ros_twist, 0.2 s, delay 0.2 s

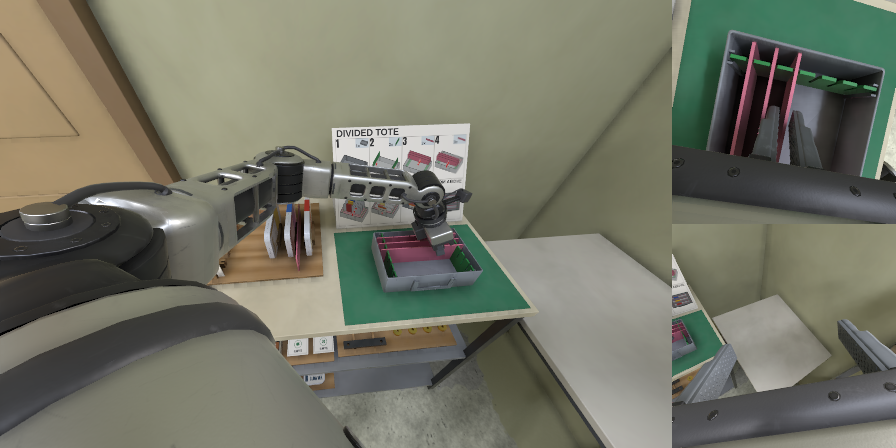R 376 -330 559, 87 4 -50, 27 -88 39, 110. L 571 114 53, 30 -29 -91, -69 -73 1, 13. Base. Head 42 43. Camera 102 55 502, 55 49 -68, 67 -75 0

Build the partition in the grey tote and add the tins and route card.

right_twist: {linear: {x: 0.000, y: 0.000, z: 0.000}, angular: {x: 0.00, y: 0.00, z: 0.00}}
right_gripper: {position: 0.110}
left_twist: {linear: {x: -0.004, y: 0.003, z: 0.141}, angular: {x: 0.00, y: -0.01, z: 0.04}}
left_gripper: {position: 0.013}
cmd_vel: {linear: {x: 0.000, y: 0.000}, angular: {z: 0.00}}
head: {pan: 0.00, tilt: 0.00}
